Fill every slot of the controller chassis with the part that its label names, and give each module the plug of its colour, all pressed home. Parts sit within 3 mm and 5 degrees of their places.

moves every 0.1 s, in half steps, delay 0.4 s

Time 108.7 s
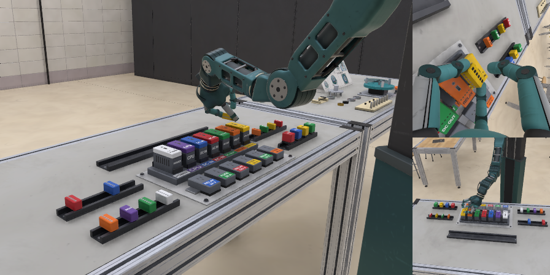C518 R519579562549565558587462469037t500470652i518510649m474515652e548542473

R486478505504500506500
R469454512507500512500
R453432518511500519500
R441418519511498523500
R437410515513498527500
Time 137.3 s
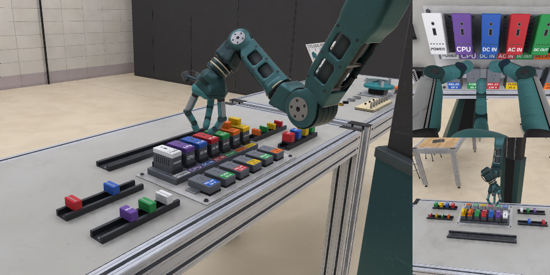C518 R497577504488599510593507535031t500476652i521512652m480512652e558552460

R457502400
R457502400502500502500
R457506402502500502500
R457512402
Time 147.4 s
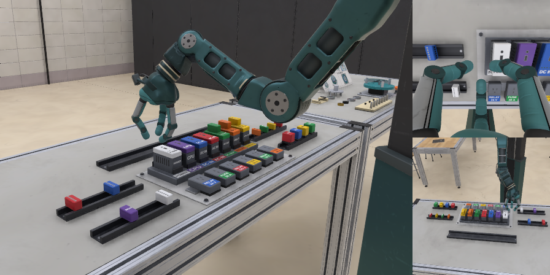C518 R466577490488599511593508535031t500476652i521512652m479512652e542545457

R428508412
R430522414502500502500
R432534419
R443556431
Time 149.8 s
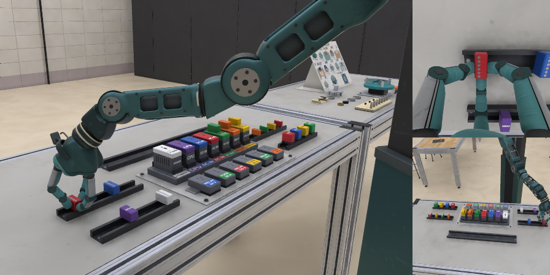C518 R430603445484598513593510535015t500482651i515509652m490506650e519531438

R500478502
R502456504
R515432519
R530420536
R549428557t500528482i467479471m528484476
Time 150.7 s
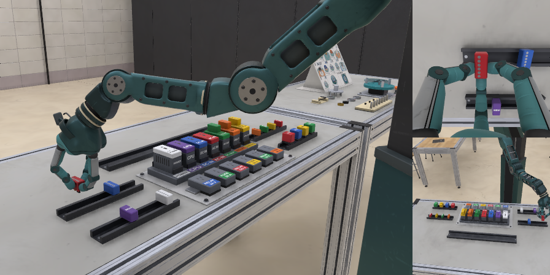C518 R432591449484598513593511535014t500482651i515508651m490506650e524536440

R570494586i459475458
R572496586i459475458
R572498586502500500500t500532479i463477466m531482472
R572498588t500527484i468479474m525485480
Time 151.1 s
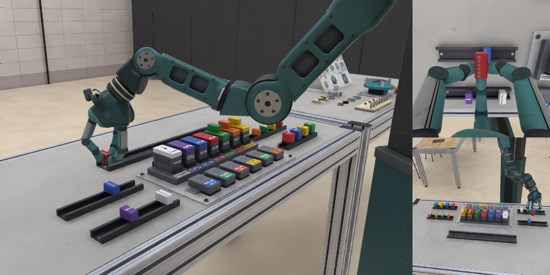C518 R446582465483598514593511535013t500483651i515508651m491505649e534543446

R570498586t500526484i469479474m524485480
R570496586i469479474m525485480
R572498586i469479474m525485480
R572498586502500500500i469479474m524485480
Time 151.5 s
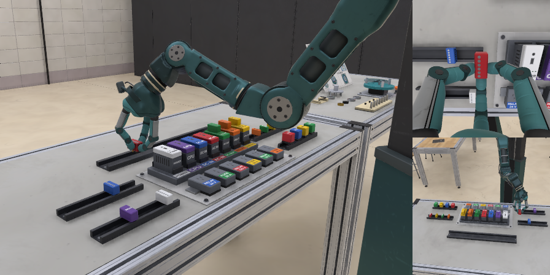C518 R460581483482597514593512535013t500483651i515508651m491505649e543548452

R572498586i469479474m524485481
R572498586i469479474m524485481
R570498586i469479474m524485481
R568500583i469479474m524485481
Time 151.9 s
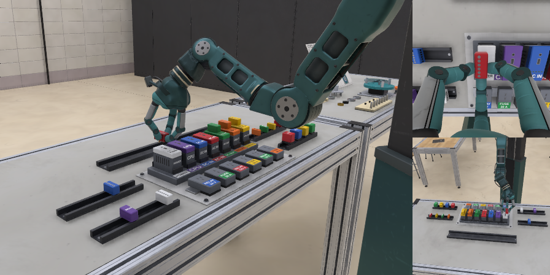C518 R477580503482597515593512536014t500483651i515508651m490506649e551549461

R562502579500502500500i469478474m524485481
R547510558i469478474m524485481
R528514535i469478474m524485481
R513512515502500500500i469478474m524485481
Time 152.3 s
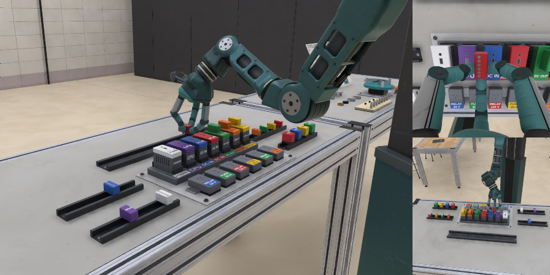C518 R492580521482597515593512536014t500483651i515508651m490506649e556547469

Ri469478474m524485481
Ri469478473m524485481
Ri469478473m524485481
Rt501527483i470478473m524485481
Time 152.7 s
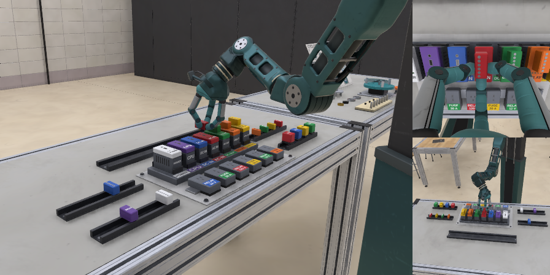C518 R500582531481597515593512535014t500483651i515508651m490506649e559546473

R500506500496498496500i470478473m523485481
R500510500494498494500t501527483i469478473m523485481
R498512500t501527483i470477473m523485482
R498514500498500498500t501527483i470477473m523485482
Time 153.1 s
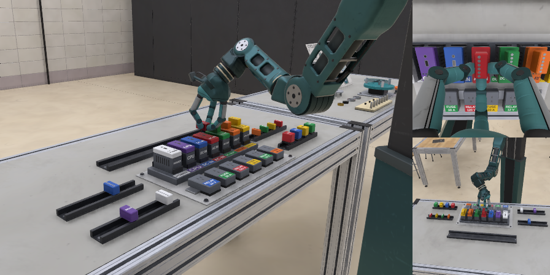C518 R500582532481597516593512535014t500483651i515508651m490506649e559546473

R498516502496500496500t501527483i470477473m523485482
R498514504494500492500t501527483i470477473m523485482
R498512502t501531480i466476468m527483477
R498510500496500496500t501534476i463474462m531481472
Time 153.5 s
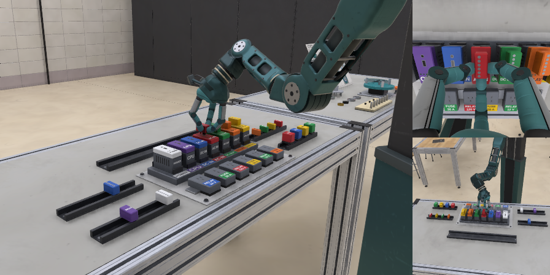C518 R500585532484598513593510536014t500483651i515508651m490506650e558545474

Rt501537473i460473457m534479467
Rt501536473i460473457m533479468
R500510500t501536473i460473457m533479468
R500512500t501536473i460473457m533479468
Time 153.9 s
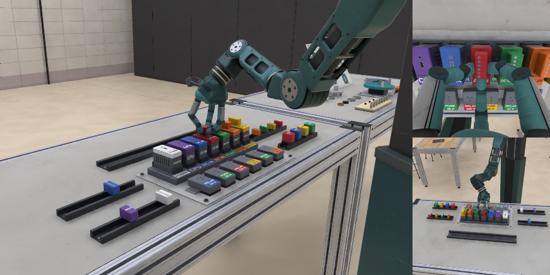C518 R500586532487599511593508535013t500483651i515508651m490506649e556543476

R498518502496500498500t501536473i460473457m533479468
R498526504494500496500t501536474i460473457m533479469
R496530506t501535474i460473457m533479469
R496532506t500535475i459476459m536479461
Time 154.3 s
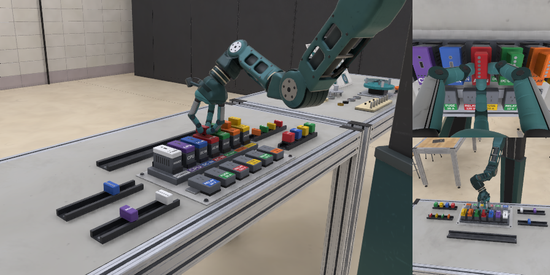C518 R500586532487599511593508535013t500483650i515508651m491505649e556543476

R496524506
hold
hold
R498516504t500523487i471483479m525486480
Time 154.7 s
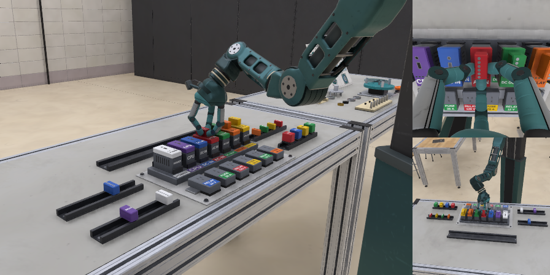C518 R500587532488599509593508535013t500483650i514508651m490506649e556542478

R498508502t500504499i494497498m505497498
R498504502t500499500i500500501m499500500
R498502502t500499500i501500500
R500500502t500499499i501501499m499500499
R500498500t500498499i501501499m499501499
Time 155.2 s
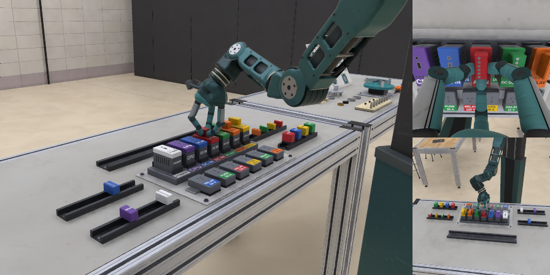C518 R500587532488599509593508535013t500483650i515508651m491505649e556542477

R500496500t500493500i506504500m490506501
R500494500t500490501i508505501m488507502
R500490500t500493501i506504501
R500484500t500498501m494503502
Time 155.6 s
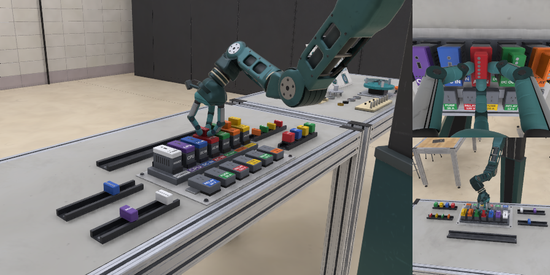C518 R500587532489599508593507535019t500480651i517510651m488507650e556542477

R498472496
R493462490
R475468471
R459484448t500501500i499499500m502499500
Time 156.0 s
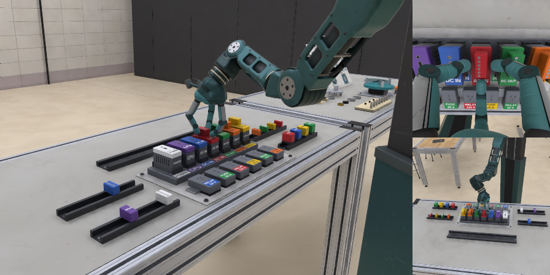C518 R500586532489599508593507535039t500471651i524514652m477513651e556542478

R444496427502500500500t500504500i497498500m503498500
R432498417502500502500
R428500412t500503499i495497498m506497498
R430500412502500502500t500513495i483490492m518489491
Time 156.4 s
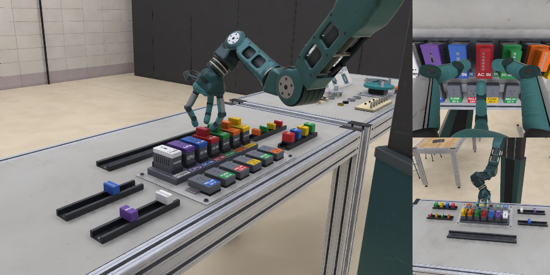C518 R498579530489599508593507535040t500471652i524514652m476514652e554542477

R430502414t500502499i497498499m504498498
R430500414502500504500t500508497i490494496m510494495
R430500414t500493503i509505505m490506505
R430502412502500504500t500494503
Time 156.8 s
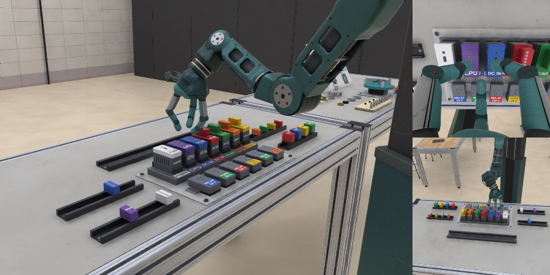C518 R485579513489599509593507535032t500475652i521512652m479512652e550545468

R430504412
R430510412502500502500
R430518416502500502500
R434530419
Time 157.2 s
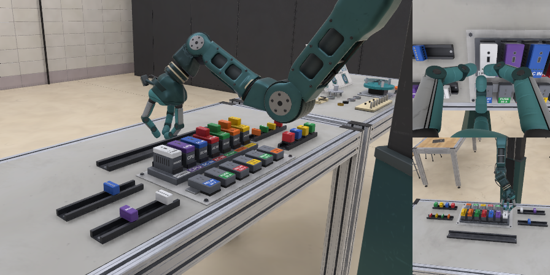C518 R469579493487599511593508535019t500480650i515509650m486508650e543546457

R443548431500500504500
R457564446
R476564469502500502500
R489550485
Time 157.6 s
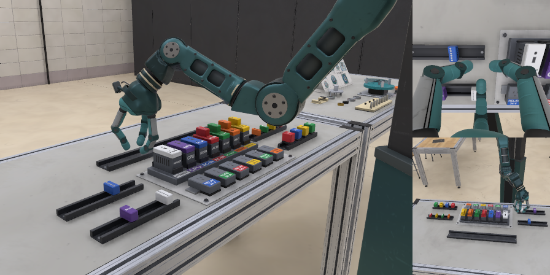C518 R456581477486598512593509535031t500476652i521512653m479512652e538545451

R498530496
hold
hold
hold
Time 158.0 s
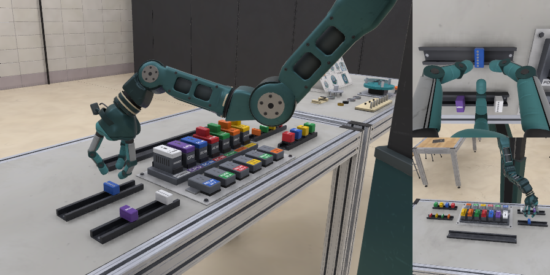C518 R446593466485598513593509535032t500475652i521512653m479512652e534544446

R500516502
R500530502500502502500t500503500i497498500m502499500
R502532502t500505500i495497500m504498500
R502526500t500505500
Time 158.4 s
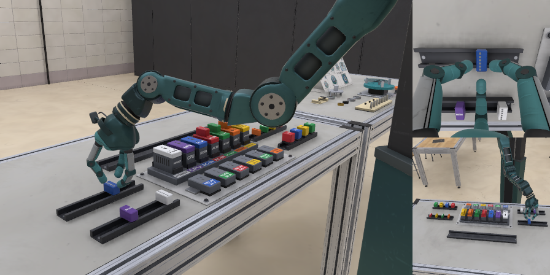C518 R446596465485598513593510535032t500475652i521512653m479512652e535544446

R500516500t500505500i495497500m504498500
R500508500t500499500i499500500m504498500
R500504500t500499500m504498500
Rt500515493i481489489m517490490
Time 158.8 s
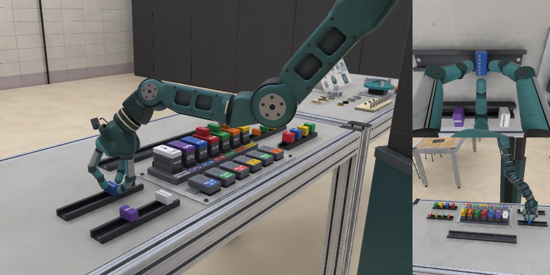C518 R446601465484598513593511535027t500478652i519511653m481511652e535545446

Rt500530483i465480473m531482475
Rt500538473i458475458m537479462
Rt500532479i463478467m530482473
Rt500526484i468481475m523486481
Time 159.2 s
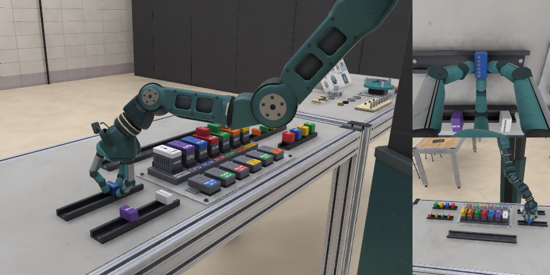C518 R446603465484598514593511535020t500479653i517510653m486508652e535545446

R500496500t500526485i469482476m523487482
R500478500i468481476
R504456504
R513434517
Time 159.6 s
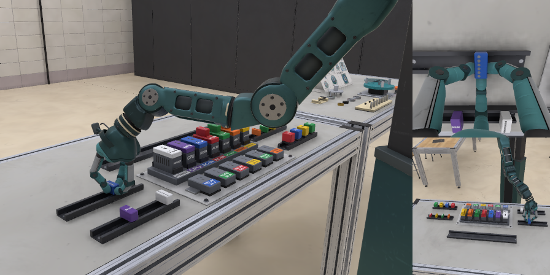C518 R446603465484598513593511535013t500483651i514508652m491505649e535545446

R526422531
R542428550t500528483i467480473m525485480
R555444567500500500500t500531480i464478468m528483476
R564462577t500534477i461476463m531482472
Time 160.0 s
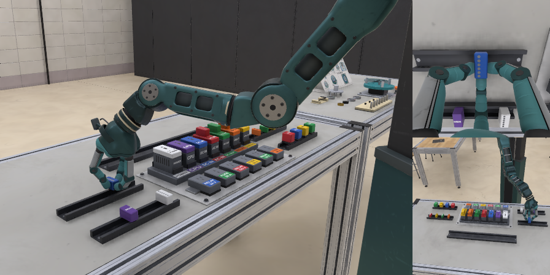C518 R447597466484598513593511535014t500482652i515508652m490506649e536545446

R566474581502498500500t500535475i459475460m532481469
R568486583i460475460
R568492583502500500500t500533477i462476464m530482473
R568494583t500528483i467479472m524485481
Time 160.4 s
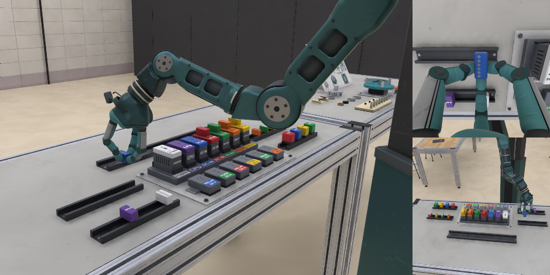C518 R456584477483598514593511535013t500482651i514508652m490505649e541547451

R568496581t500527484i469480475m522486483
R568498583i468480474
R566498581502500500500i468479474
R564498579i468479474
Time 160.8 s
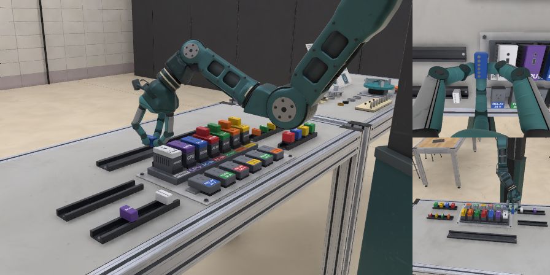C518 R470581495482597515593512535013t500483651i514508652m491505649e548549457

R559502571i469479474
R541508552i469479474m522486483
R525514529i469479475m522486484
R509512512i469479474m522486484
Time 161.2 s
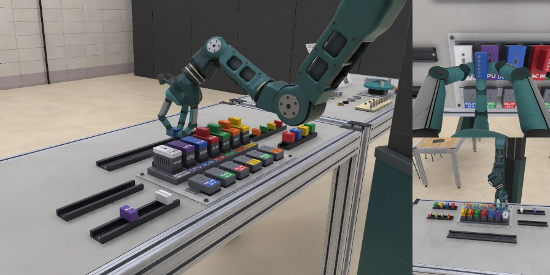C518 R482580510482597515593512535014t500482651i514508652m490506649e552548463

Ri469479474m522486484
R500500500i469479475m522486484
Ri469479475m521487484
Rt500526484i470479475m521487484
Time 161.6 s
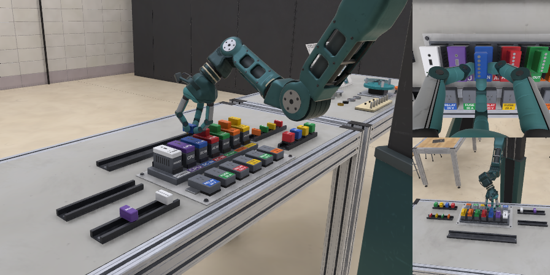C518 R491582521482597515593512536014t500482651i515508652m490506649e556547468

R500506500i470479475m521487484
R500514500i470479475m521487484
R500516500i470479475m521487484
R500514502498500500500t500527484i470479474m521487484
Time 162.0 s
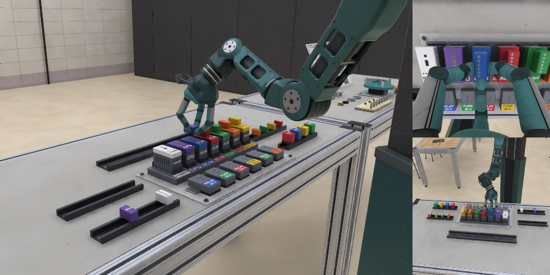C518 R492582521482597515593511535014t500482651i515508652m490506649e556547468

R500514504496500496500i470478474m521487484
R498514504492500492500i470478475m521487485
R498512502t501530481i466477470m525484480
Rt501533478i463475465m529482476
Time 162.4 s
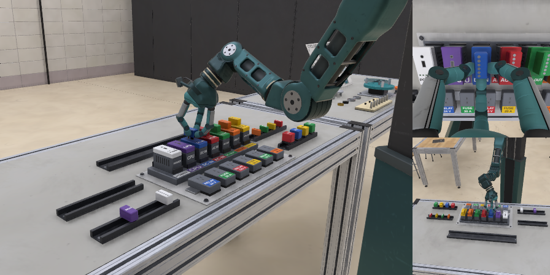C518 R492585522482597515593511535014t500482651i515508652m490506649e556548468

Rt501536474i460474459m532480470
Ri461474460m531481471
R498514502498500496500t501535475i461474460m531481472
R498520504494500492500i461474460m531481472
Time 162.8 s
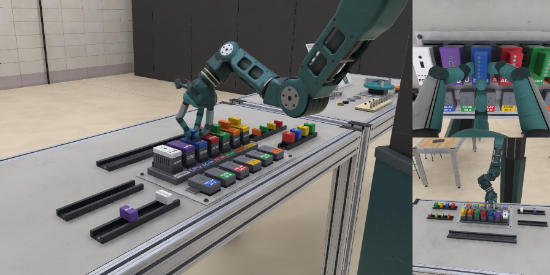C518 R492586522485598512593510535013t500483651i514508651m490506649e555546469

R496526506491500488500i460473459m531481471
R496530506t501536474i460473458m532480470
R496532506494500494500t500535475i458476459m535480464
R496532504t500536474i458476458m535480463
R496524506m536479462
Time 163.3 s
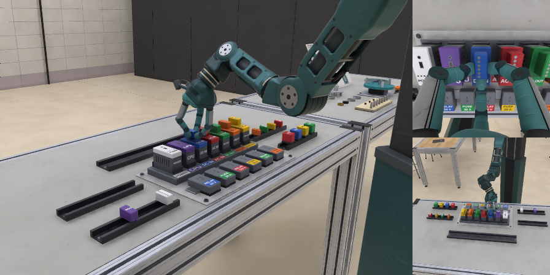C518 R492586522488599510593508535013t500483651i514508651m491505649e553544471

hold
Ri457475457
Rt500529482i465480471m529483474
R498516504t500511495i486492493m511493493
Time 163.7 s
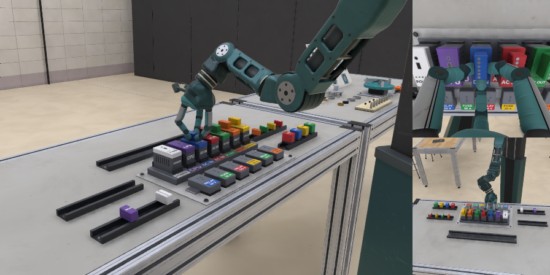C518 R492588522490599508593507535013t500483651i514508651m491505649e552544472

R498508502t500499500i500500501m500500501
R498504502t500499500i501500500m499500500
R498502502t500499500i501501500m499501500
R500498500t500499499i501501499m499501499
R500496500t500495500i505503500m494504500
R500496500t500491500i508505500m488507501
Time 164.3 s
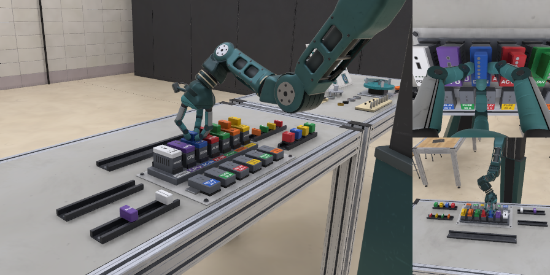C518 R492587522490599508594506535016t500481651i516509652m489506650e552544472

R500494500t500491501m489506502
R500492500t500497501i504502501m493504502
R500486498t500500501m496502502
R500472494m498501501
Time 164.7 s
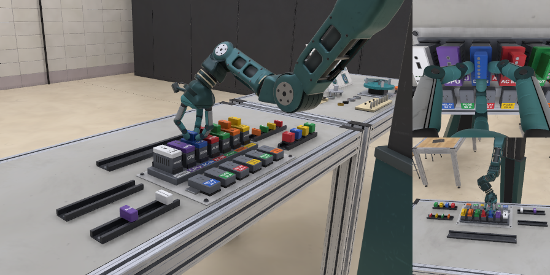C518 R492587522491599507594506535025t500477651i519511652m485508650e552544472

R497460486
R486468459502500500500
R476484429502500502500t500503500i497498500m502499500
R469496404t500504499i494497498m505497498
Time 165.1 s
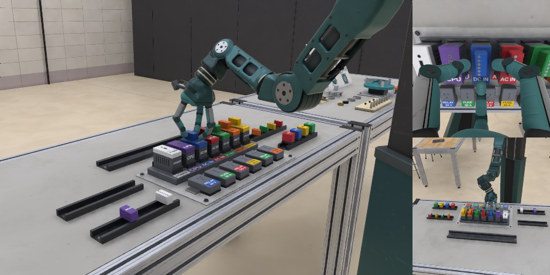C518 R492584521491599507594506535040t500471652i525514653m476514652e552544472

R463498392502500502500t500516494i480488490m520488491
R462500388t500502499i497498499m503499499
R464500388502500502500t500510496i487493494m512493494
R463500390t500494504i509505505m491505505
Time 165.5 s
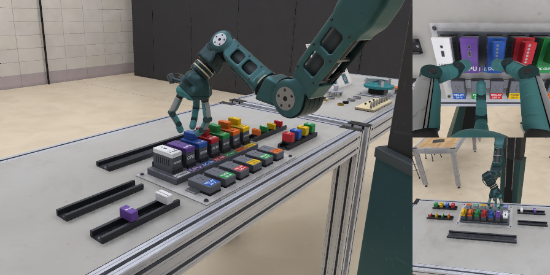C518 R488579511490599508594506535037t500473652i523513653m476514652e552546468

R463502390500500504500t500494503
R463502390502500504500t500493503
R464500388502500504500
R463502390502500504500
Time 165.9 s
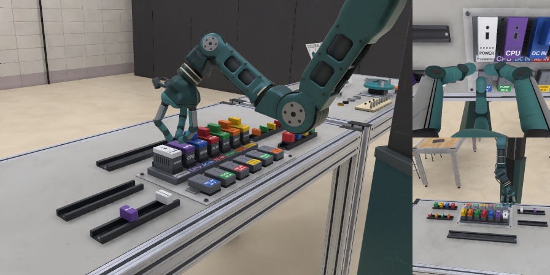C518 R481579488489599510593507535012t500483649i510506647m488507647e552551455

R463508390
R463518392502500502500
R465528396
R471548408500500502500
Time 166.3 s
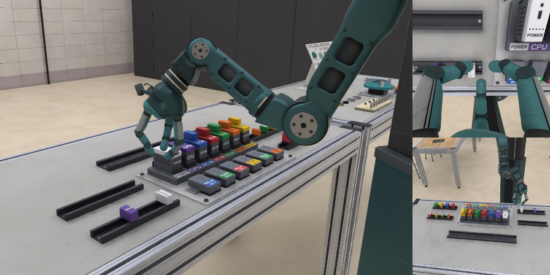C518 R473579465487598512593508535031t500476652i520512652m479512653e552553445

R476562425500500504500
R484566453
R493554480
R498532496
